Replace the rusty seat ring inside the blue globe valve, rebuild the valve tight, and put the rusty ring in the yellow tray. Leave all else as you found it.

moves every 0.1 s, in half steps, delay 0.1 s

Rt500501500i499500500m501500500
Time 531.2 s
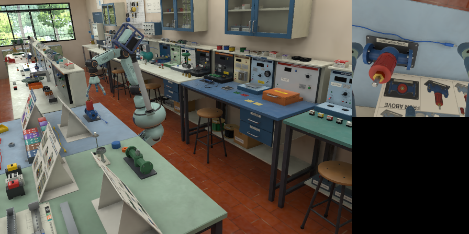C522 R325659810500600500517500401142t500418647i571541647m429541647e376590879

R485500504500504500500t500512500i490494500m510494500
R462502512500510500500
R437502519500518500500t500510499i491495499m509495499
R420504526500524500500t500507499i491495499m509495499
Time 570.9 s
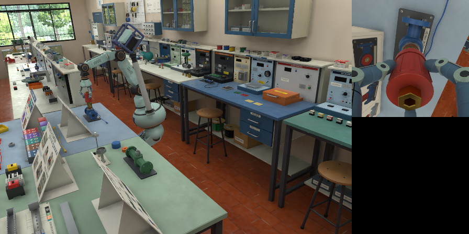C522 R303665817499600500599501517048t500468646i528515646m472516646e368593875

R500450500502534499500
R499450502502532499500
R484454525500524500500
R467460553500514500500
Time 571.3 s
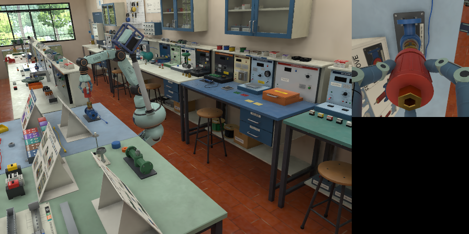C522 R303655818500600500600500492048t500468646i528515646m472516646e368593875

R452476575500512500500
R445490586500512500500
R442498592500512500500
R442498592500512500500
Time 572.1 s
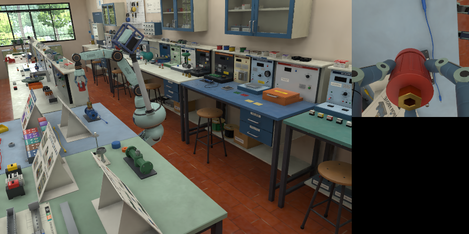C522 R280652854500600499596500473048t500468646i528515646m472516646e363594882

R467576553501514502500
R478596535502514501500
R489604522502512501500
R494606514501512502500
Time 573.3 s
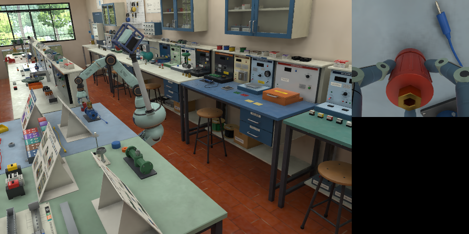C522 R272705867500600500588500452048t500468646i528515646m472516646e348603882

hold
R500500500t500510497i488493496m512492496
Rt500501500i500500501m501500500
Rt500498500i502501500m498501500
Rt500496500i503502500m497502500
R500502500t500492500i508504500m493504500
Rt500492500i507504500
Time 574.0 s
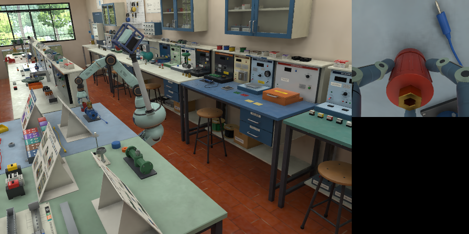C522 R272705867500600500588500452054t500465646i530517647m469517646e348603882

Rt500496500
hold
hold
hold
hold
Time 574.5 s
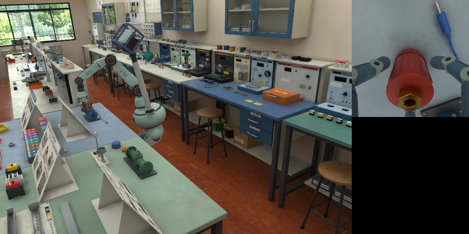C522 R272705867500600500588500452068t500458646i537521647m463521646e348603882

hold
R500502500
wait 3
R500476500
R500450500
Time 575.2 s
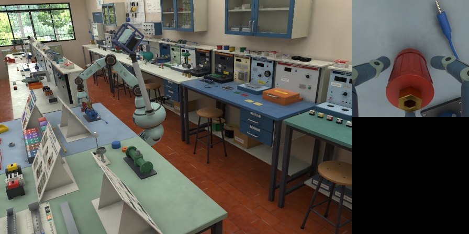C522 R272705867500600500588500452068t500458646i537521647m463521646e348603882

R500432500
R498424499t500506500i495497500m505497500
R499416496t500512500i489494500m510494500
R504410493t500512500i489494500m510494500
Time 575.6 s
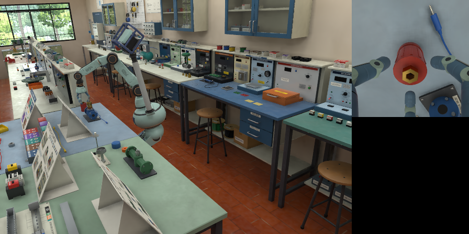C522 R272692867499600500588500452066t500460646i536520647m464520646e352600883

R510410485t500512500i489494500m510494500
R516412475t500504500m507496500
R524422458t500507498i491495497m509495497
R532434444t500504500i496498500m504498500
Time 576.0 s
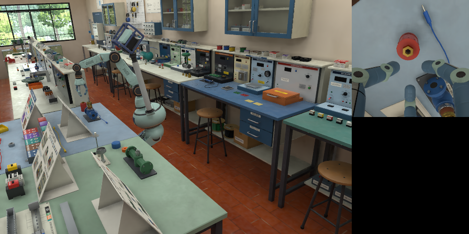C522 R274672863499600500588501452037t500474647i523513647m476513647e358596883

R540456433t500506498i492496497m507496497
R546476425t500513494i483490491m516491492
R551488420t500502500i497498499m503499500
R551496420t500505499i494497498m506497498
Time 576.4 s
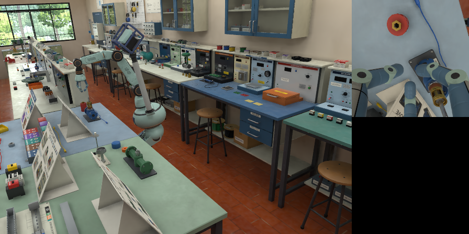C522 R283661849499600500588501452016t500483644i512507643m486508643e363594881

R552500417t500493504i510506506m491505505
R550500418
R551500420
R549500422
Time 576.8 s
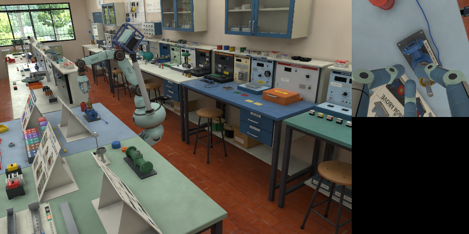C522 R294661831499600500588501452021t500480646i515509646m484509645e367593878

R541500437
R527500455
R515502477
R504502493
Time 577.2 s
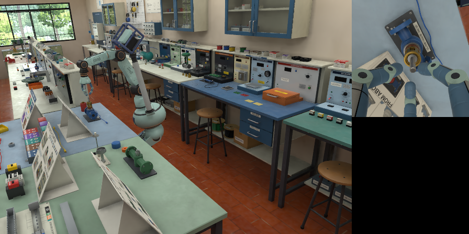C522 R303661817499600500588501452027t500479647i518511647m481511646e368593875

hold
hold
R498520501
R498540501
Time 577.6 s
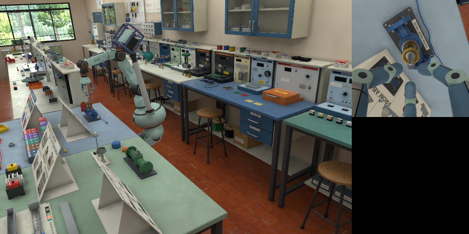C522 R304661817500600500588500452027t500478647i518511647m481511646e368593875

R500548500
R501544502
R501536502500498500500
R500526500
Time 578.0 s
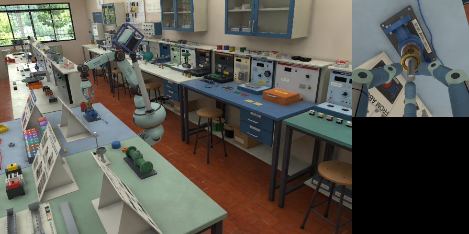C522 R303670817500600500588500452027t500478647i518511647m481511646e367594874

R500514500
hold
hold
Rt500505500i495497500m504498500
R500500500
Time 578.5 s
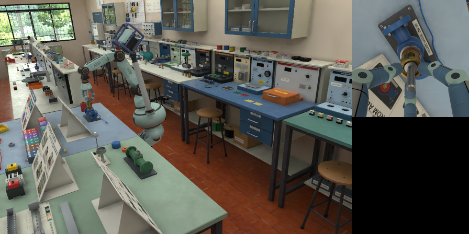C522 R303674817500600500588500453027t500478647i518511647m481511646e366594874

Rt500505500i495497500
Rt500505500i495497499m504498500
Rt500505500i495497499m504498500
Rt500505500i495497500m504498500
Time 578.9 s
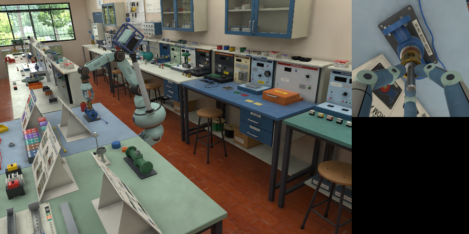C522 R303674817500600500588500453015t500485647i513507647m485508646e366594874

Rt500505500m504498500
Rt500500499i501500500m502499500
Rt500509495i487492492m512493493
Rt500518489i476486482m522487484
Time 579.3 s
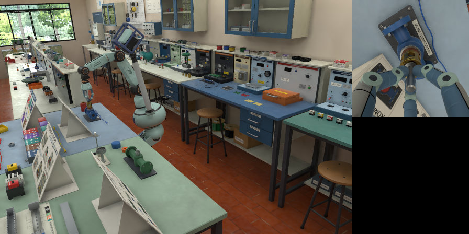C522 R303674817500600500588500453009t500488647i511506648m488507647e366594874

Ri476487482
hold
Ri477488483
hold
